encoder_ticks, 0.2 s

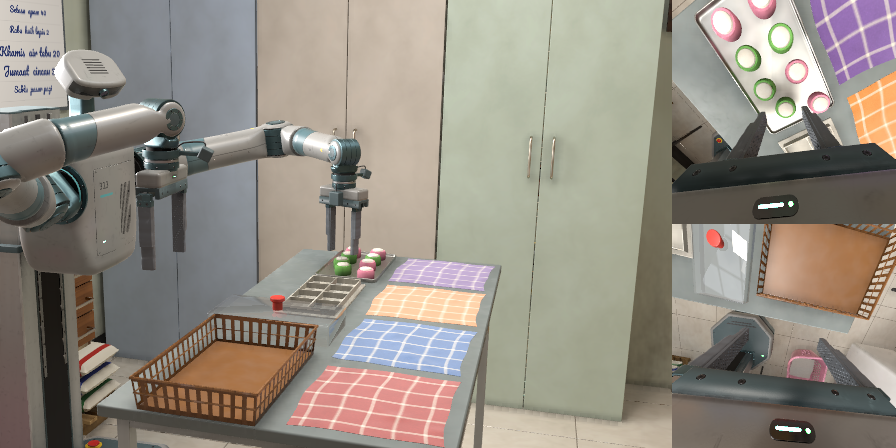R joints 131 66 -103 130 -62 98 -116, 403 -333 202, 0 0 -100, 0 -100 0, 128. L joints 103 48 -100 97 -81 88 -66, 625 307 75, 0 0 -100, 91 -41 0, 65. Torso joints 558. Base. Camera 1005 -1646 569, -20 96 -21, 98 20 2
3537,2799,871,3528,1341,3162,729,128,3224,2596,907,3154,1125,3053,1296,65,558,0,0,2048

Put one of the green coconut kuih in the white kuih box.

3536,2799,870,3528,1341,3162,729,128,3204,2596,902,3158,1109,3034,1300,65,558,0,0,2048
